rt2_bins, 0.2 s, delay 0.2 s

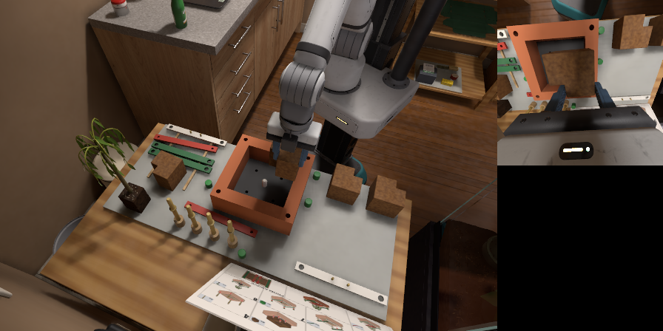R 495 146 224, 1 0 -100, -43 90 0, 55. Camera 857 387 797, -39 -42 -82, -72 70 -1

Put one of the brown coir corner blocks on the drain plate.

0 126 127 122 128 128 127 152
